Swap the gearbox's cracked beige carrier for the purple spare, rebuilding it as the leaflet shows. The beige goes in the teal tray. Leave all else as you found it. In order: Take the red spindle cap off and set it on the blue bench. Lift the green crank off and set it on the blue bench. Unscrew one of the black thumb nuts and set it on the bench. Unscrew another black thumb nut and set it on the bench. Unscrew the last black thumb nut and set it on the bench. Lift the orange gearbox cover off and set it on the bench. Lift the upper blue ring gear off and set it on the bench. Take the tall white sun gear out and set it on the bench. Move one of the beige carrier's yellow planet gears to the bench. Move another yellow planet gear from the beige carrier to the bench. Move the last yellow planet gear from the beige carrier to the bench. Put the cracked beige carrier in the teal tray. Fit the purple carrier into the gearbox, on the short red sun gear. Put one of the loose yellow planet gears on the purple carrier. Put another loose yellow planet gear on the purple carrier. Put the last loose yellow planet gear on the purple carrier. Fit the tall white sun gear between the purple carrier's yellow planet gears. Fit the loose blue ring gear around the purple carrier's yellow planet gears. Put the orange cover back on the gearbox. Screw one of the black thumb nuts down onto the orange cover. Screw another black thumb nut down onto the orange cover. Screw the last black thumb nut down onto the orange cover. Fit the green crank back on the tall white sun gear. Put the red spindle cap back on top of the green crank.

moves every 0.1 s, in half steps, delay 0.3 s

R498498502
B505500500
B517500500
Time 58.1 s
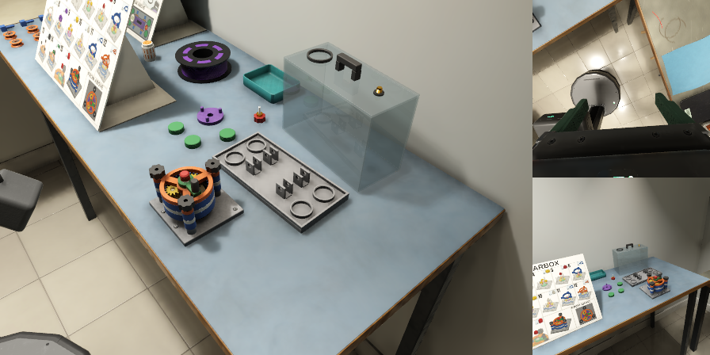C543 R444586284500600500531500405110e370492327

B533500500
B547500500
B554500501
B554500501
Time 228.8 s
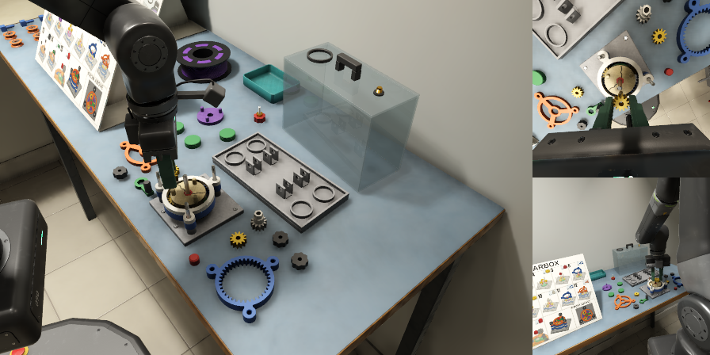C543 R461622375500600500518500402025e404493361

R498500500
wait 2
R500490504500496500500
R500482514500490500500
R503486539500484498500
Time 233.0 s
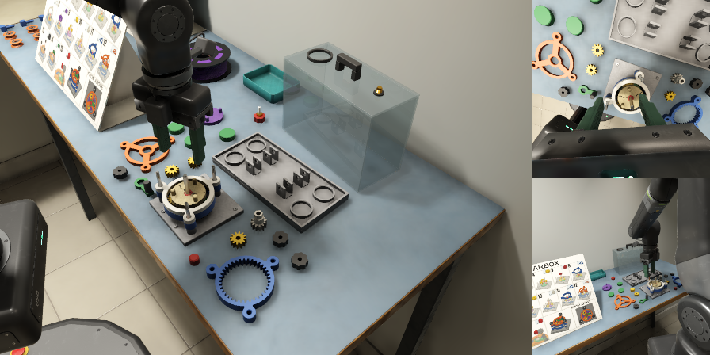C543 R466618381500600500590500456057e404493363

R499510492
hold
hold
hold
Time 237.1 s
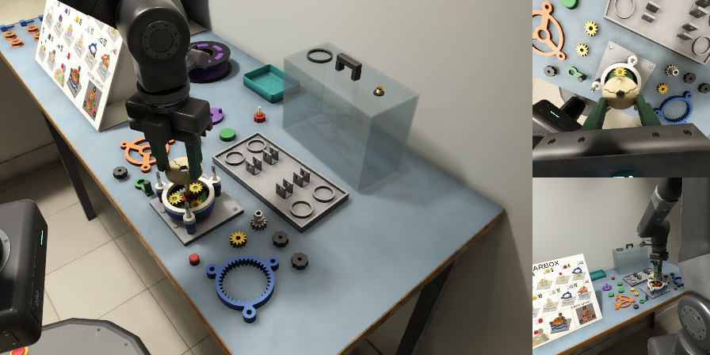C543 R466618373499600500594501465048e404493360

R511494542500502500500
R520498569500506500500
R528498598500514500500
R532498617500524498500
R531500625500536498500
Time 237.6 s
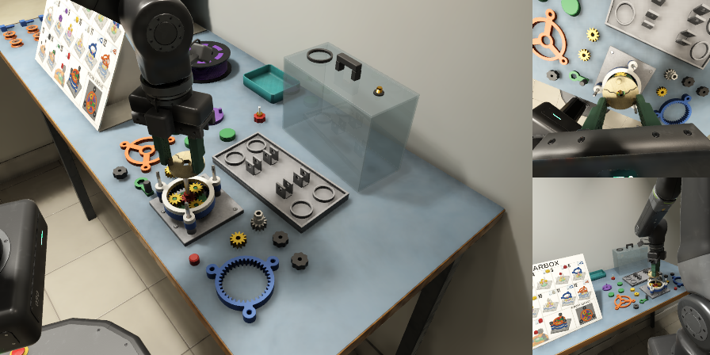C543 R467617378500600500593500464048e404493361

R529500627502548500500
R531498627502550500500
R532498627502546500500
R537500626502532500500
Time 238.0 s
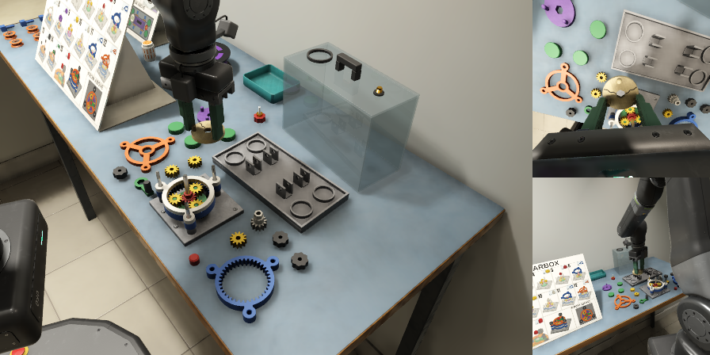C543 R474617401500600499586499449048e411497373

R539500624502518500500
R543498622
R547498621
R550498619
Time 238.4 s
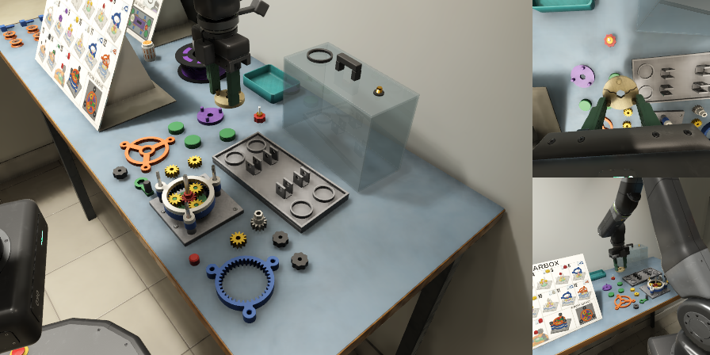C543 R481617429499600499565500424048e418505388

R550500615
R546510602
R539524588
R529542560
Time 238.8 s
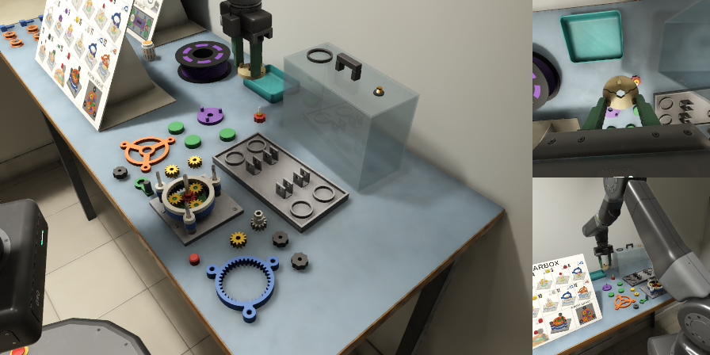C543 R491617455499600499563500422048e426519403

R518554534
R506548513
R502530502
R500512498
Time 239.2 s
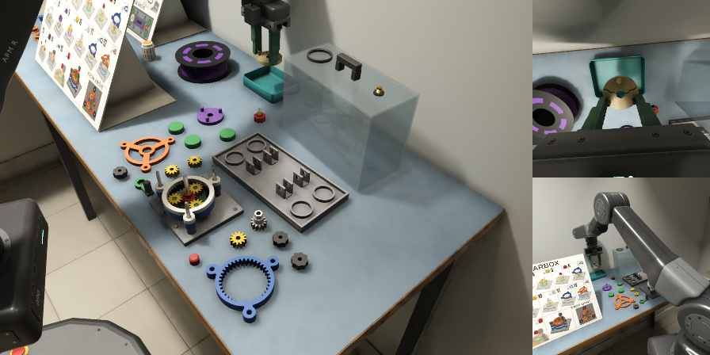C543 R500623475499600500563500422048e433536417

hold
hold
R498498498
hold
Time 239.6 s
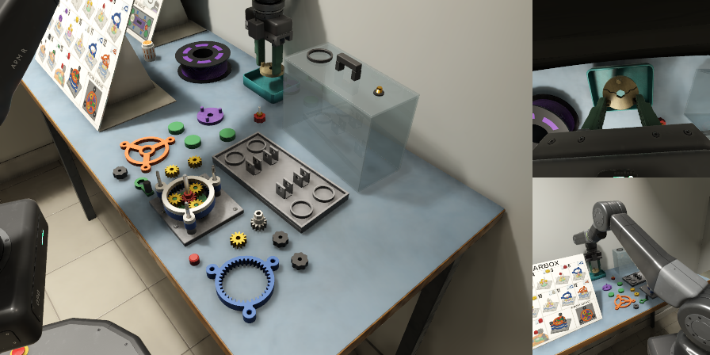C543 R501630477499600500563500422048e435541419

hold
R499498496
hold
hold
R498496498
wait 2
R497512496
R495528493
R495536495
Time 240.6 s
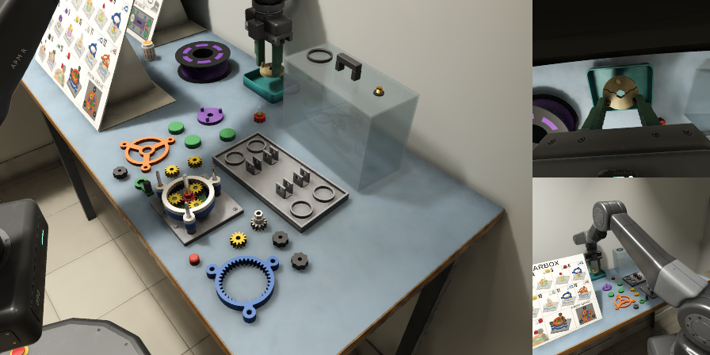C543 R501630477499600500563500422048e435540419

R497534496
R498528498
R498520498500502498500
hold
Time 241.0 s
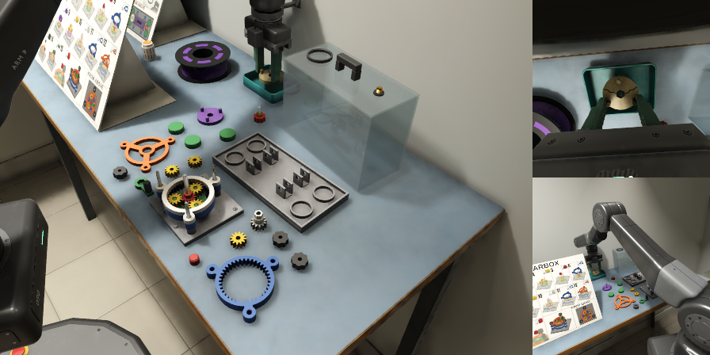C543 R500635476499600500563500422048e436542420

R498500498500500500500
hold
hold
R498498498500500500510
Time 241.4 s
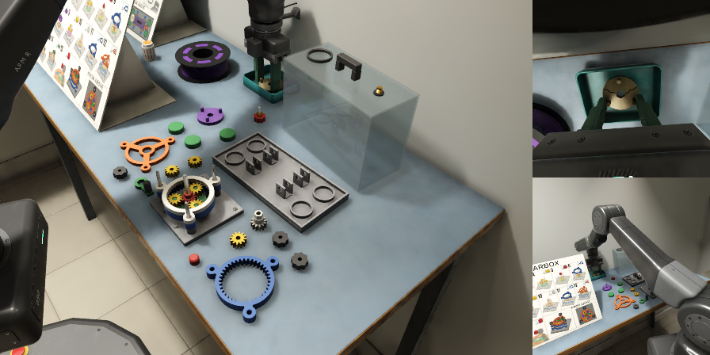C543 R500640476500600500562500422048e436543421

R498498498500500500509
hold
hold
hold
hold
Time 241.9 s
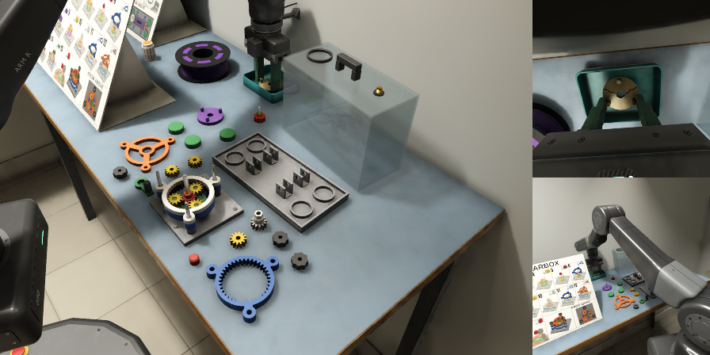C543 R500640476500600500563500422048e436544421

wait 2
R498488498
R498474498500496500500
R499462496500482500500
R495456493500464500500
R484454482500442500500
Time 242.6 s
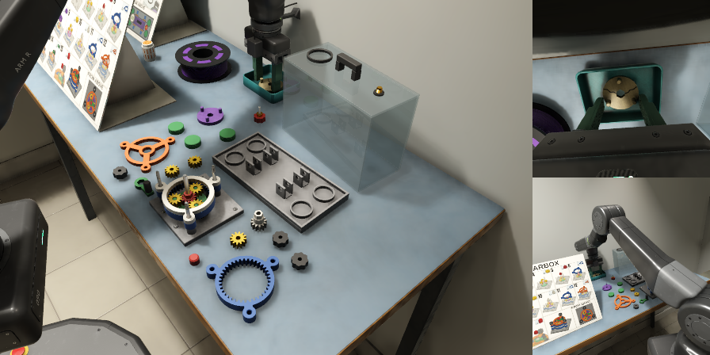C543 R500640476500600500563500422057e436543421

R468458466502422500500
R448472445502408500500
R431488427500400500500
R421496420500394500500
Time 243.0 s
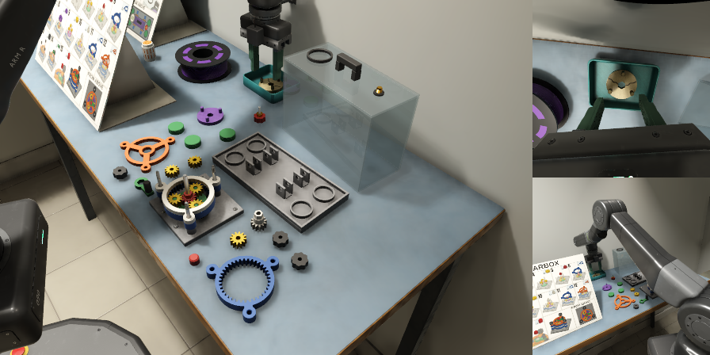C543 R499631475500600499581500441057e434538418

R422498418500394500500
R429500425500402500500
R438504434498414500500
R456518452498430500500
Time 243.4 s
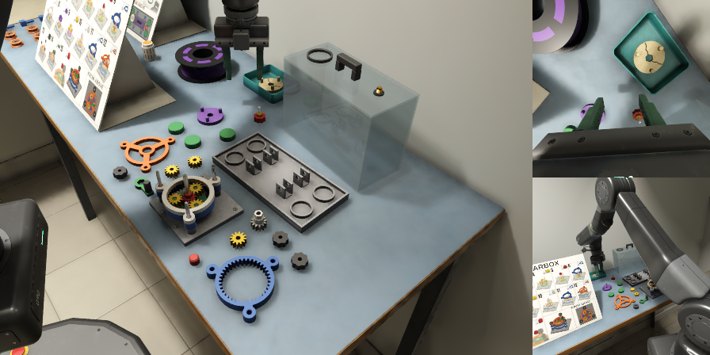C543 R485628461500600500600500509057e425522408

R471530470500446500500
R486532484500466500500
R495522493500482500500
R498512498500492500500
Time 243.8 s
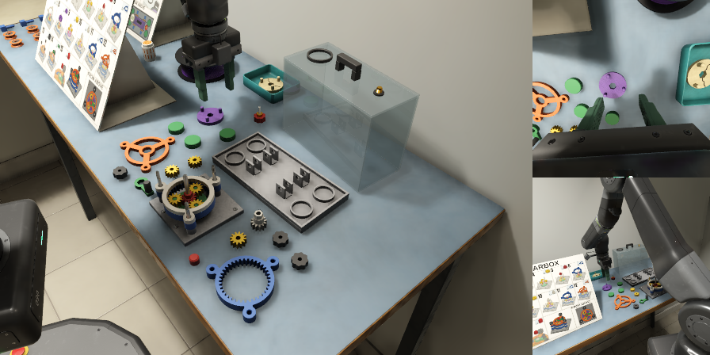C543 R472630447500600500574500567057e418512401

hold
hold
hold
R498510498
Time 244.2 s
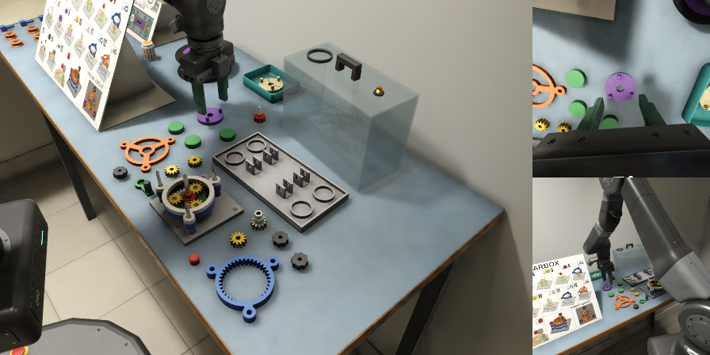C543 R471635446500600500561500579057e419513402

R498522498
R498528498
R498524498
hold
R498502498
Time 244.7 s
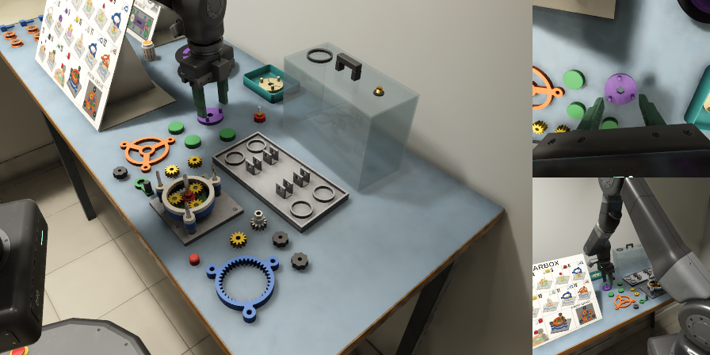C543 R471638446500600500561500579057e419515403

hold
R498498498500500500460
R498498498500500500460
R500498498500500500460
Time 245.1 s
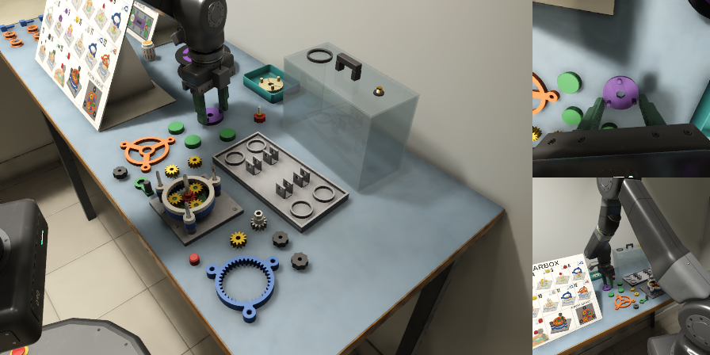C543 R471641446500600500561500579057e420516405

hold
R498498498500500500460
R498498498500500500490
R498498498500500500490
R498498498502500500490
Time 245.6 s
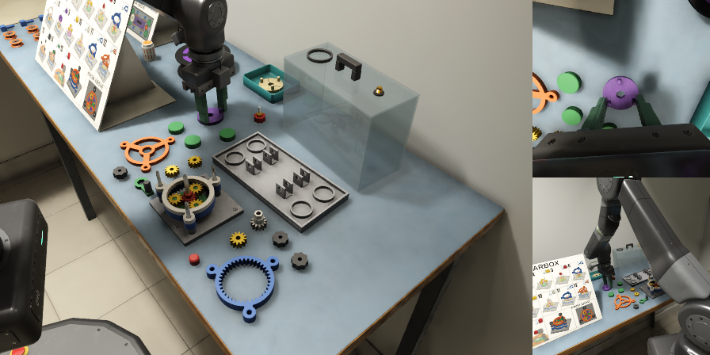C543 R471641446500600499561500579048e421516405

hold
R499498496500500500500
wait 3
R500486498
R500470498500504500500
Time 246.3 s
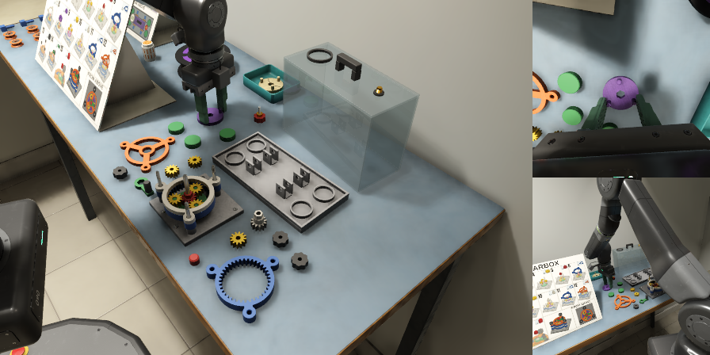C543 R471641445500600500561500579048e421516405

R498446498500514500500
R499426496500526500500
R498406488500538500500
R497400473500548500500
R497414447500550500500
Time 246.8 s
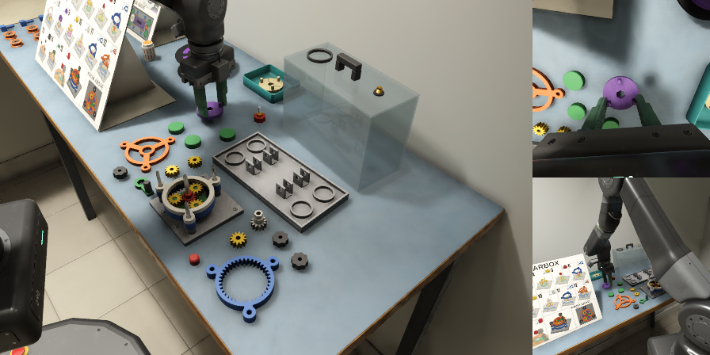C543 R471636445500600500565500576048e419513402

R496440421500550500500
R495468397500550500500
R493486382500548500500
R493494378500546500500
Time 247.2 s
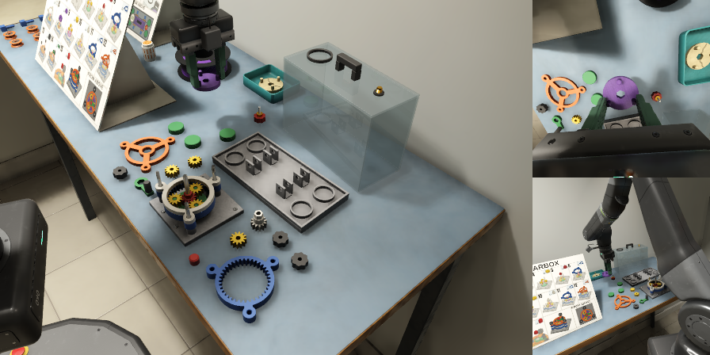C543 R470616440500600500586500552048e412504391

R491498376498546500500
R493500376498546500500
R493500378498546500500
R494498386500542500500
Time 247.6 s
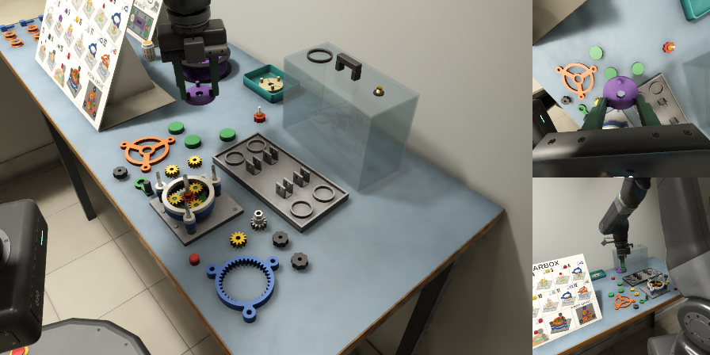C543 R469612416500600501598500518048e407497376

R493498398500538500500
R494502417498530500500
R496504437498522500500
R499510464498516500500
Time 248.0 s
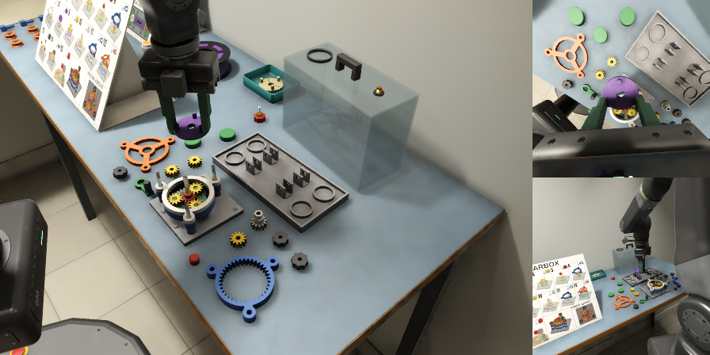C543 R468612391500600501599500484048e403493364

R500514484500510500500
hold
R498504500
R498500500
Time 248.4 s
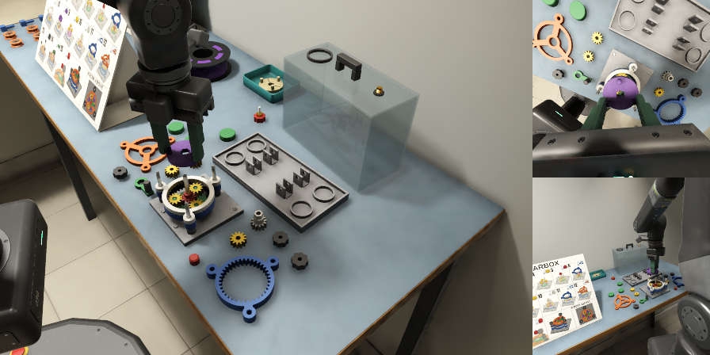C543 R467613377500600500594500466048e401492359

hold
hold
hold
R500500502
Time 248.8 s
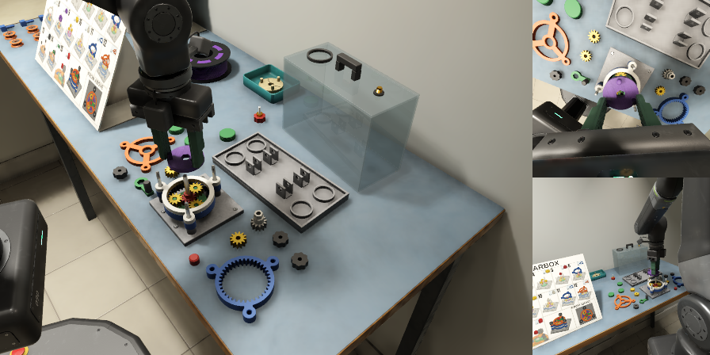C543 R467614376500600500594500465048e402492360

hold
hold
R500498500
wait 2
R495510491
R492522483
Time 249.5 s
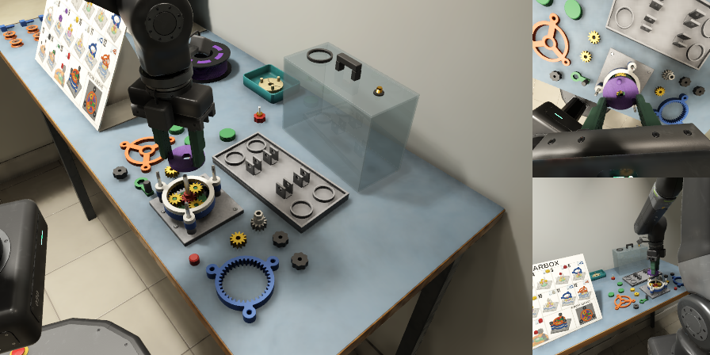C543 R467614377500600500594500465048e402492360

R494528483500502500500
R496530487
R497538494
R498544498
R498542500
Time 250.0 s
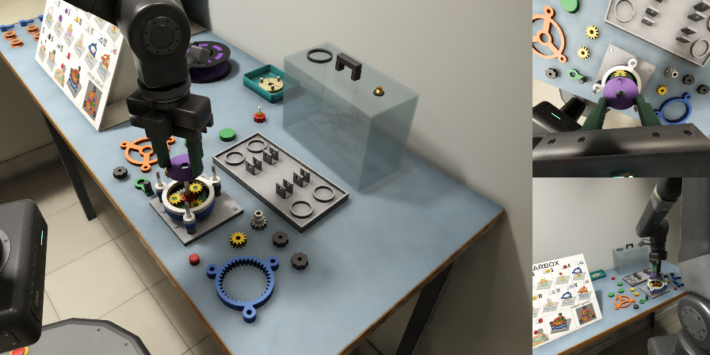C543 R466618374500600500593500464048e404493360

R498534500
R498526500
R498518500
R498510500
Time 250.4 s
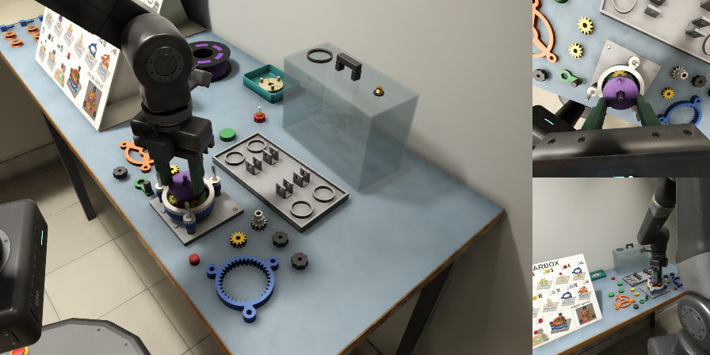C543 R466627374500600500593500464048e411495363

hold
hold
hold
R500498498500500500510
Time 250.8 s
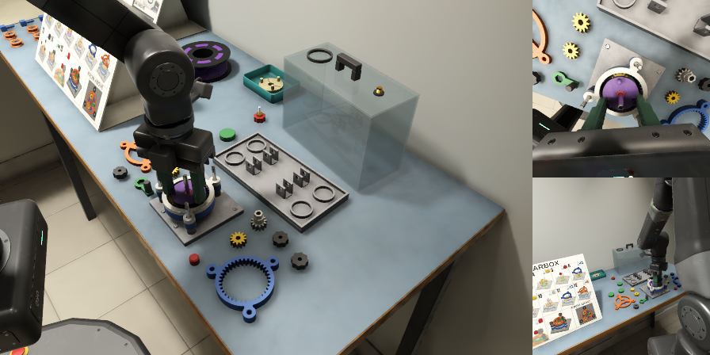C543 R466632374500600500593500464048e414497365

R500498498500500500509
hold
hold
hold
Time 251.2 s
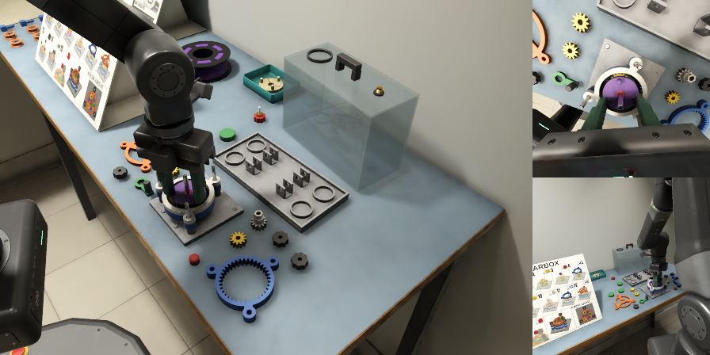C543 R466631373500600500593500464048e414497365

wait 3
R498484500
R498468500500500500478
R500450500500504500500
R504440497500510500500
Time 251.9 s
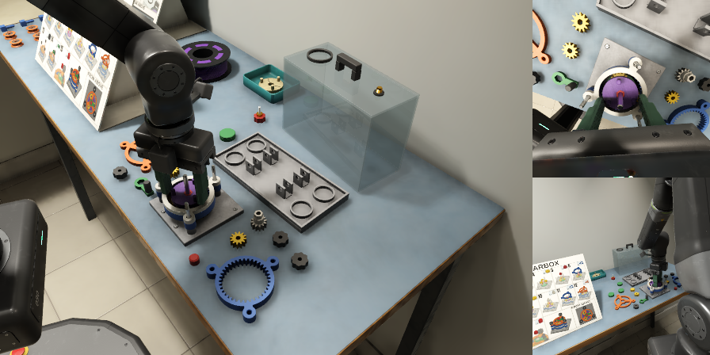C543 R466631373500600500593500464057e414497365

R522450485500518500500
R544470469500528500500
R572490453500536500500
R586502444500540500500
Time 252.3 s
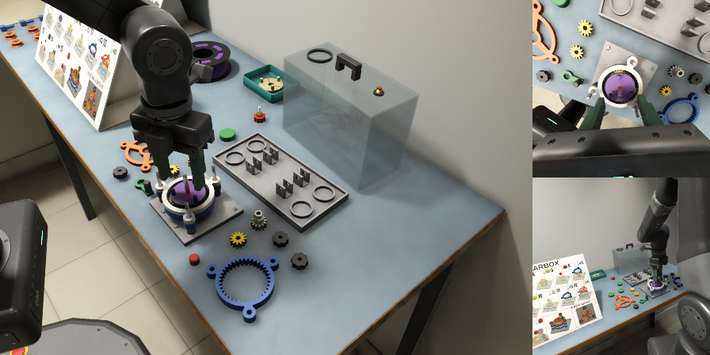C543 R467622373500600500592500461042e407494361

R577526447500538500500
R559548461498534500500
R533566478498528500500
R511572491500520498500
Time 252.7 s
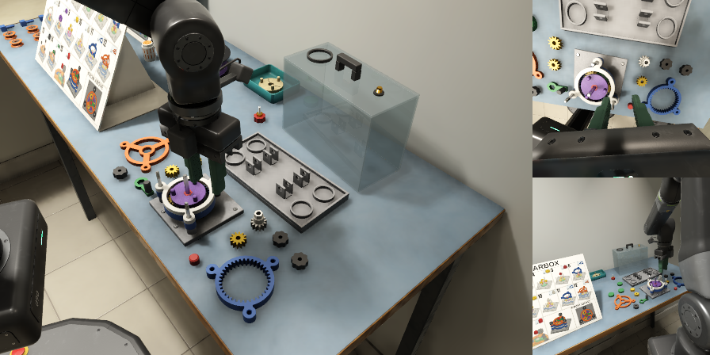C543 R480618364500600500580501439035e414496359

R500558498500512498500
R498536500500506500500
R496516501
hold
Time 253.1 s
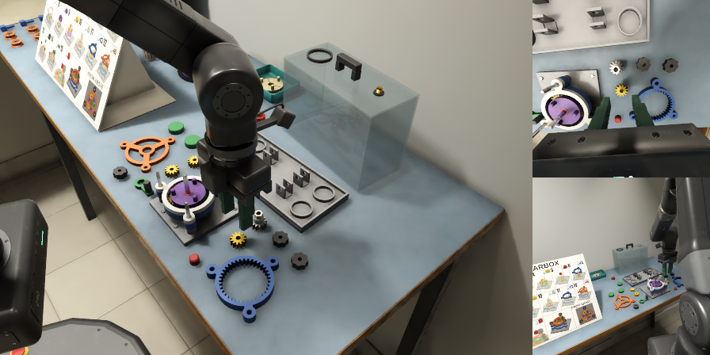C543 R489631359499600500565501424035e429502360

hold
hold
R498506500
R498516498
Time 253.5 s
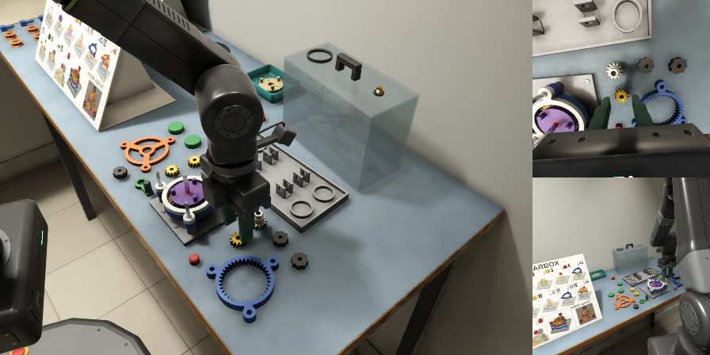C543 R489636359499600500563501422035e432504361

R498524498
R498526500
R498522500
R498516500
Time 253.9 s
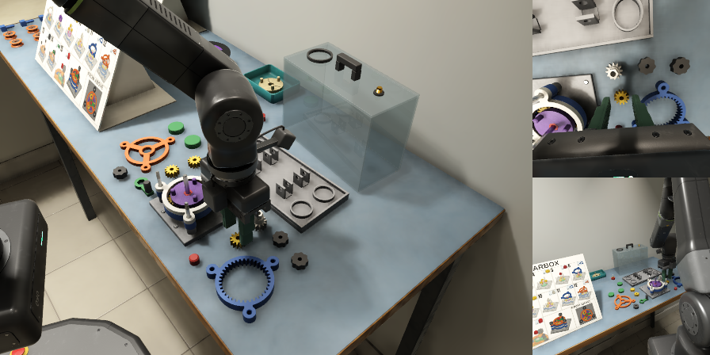C543 R489639359499600500563501422035e434505361

hold
hold
R500498500500500498465
hold
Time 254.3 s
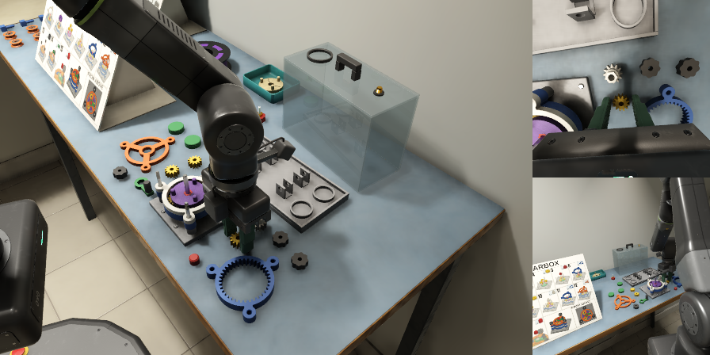C543 R489643359499600500563501422035e437508362

hold
hold
hold
hold
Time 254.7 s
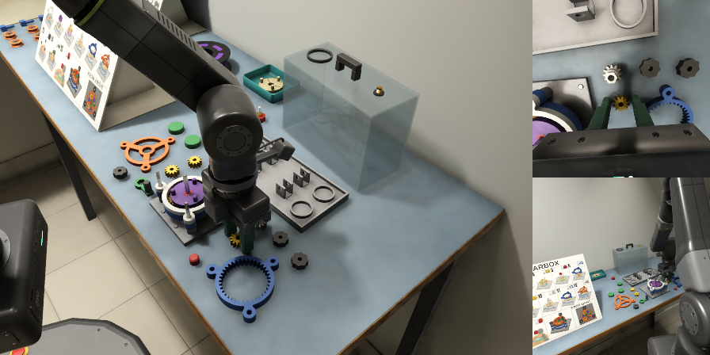C543 R489643359500600500563500422035e437508362

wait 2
R498488500
R496476500500506500500
R496460500500524500500
R498446502500544500500
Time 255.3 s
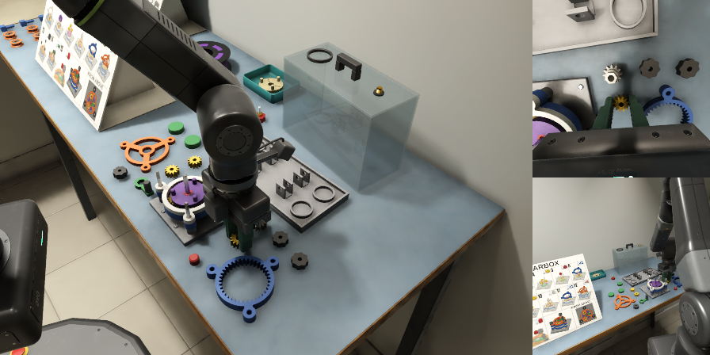C543 R489643359500600500563500422025e437508362

R498426502500568500500
R491414505500588502500
R476418515500602502500
R460432527500608500500
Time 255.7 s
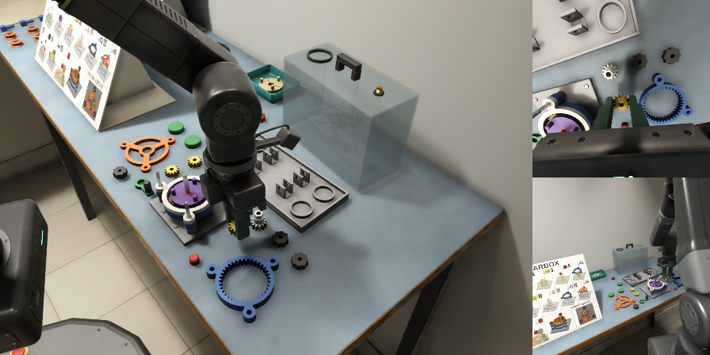C543 R489634359500600500543500410025e432504361

R443454537500604500500
R434476542500594500500
R441492539500576500500
R454502531500556500500
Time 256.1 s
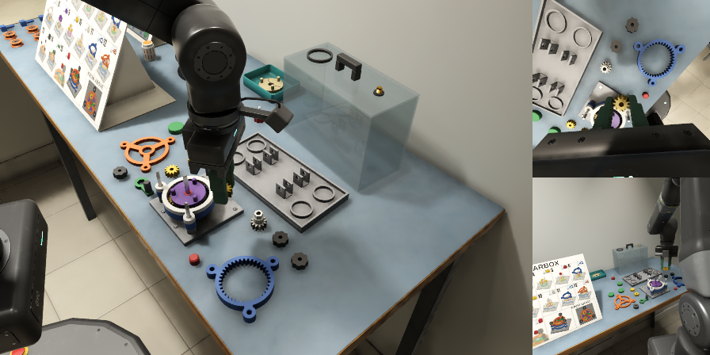C543 R483618363500600500470500405025e417497359

R473510519502536500500
R489514509502522500500
R496510501
R498504500
